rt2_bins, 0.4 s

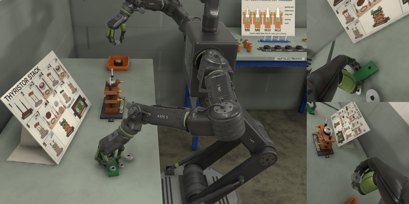R 424 -276 226, 5 -5 -100, 81 59 1, 25, tips 16 26 124, 22 67 126, 4 65 125, -12 59 122, -27 61 110. L 405 388 16, -1 0 -100, -98 -19 1, 29, tips 15 -25 124, 24 -70 125, 8 -69 125, -10 -40 60, -21 -39 55. Base. Camera 290 1220 755, -3 -86 -51, -100 3 2

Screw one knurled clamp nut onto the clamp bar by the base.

0 128 128 128 128 128 128 229 128 128 128 128 128 128 128 128 128 128 128 128 128 128 128 128 128 133 128 128 128 216 128 128 128 128 128 128 128 128 128 128 127 126 127 128 126 128 128 128
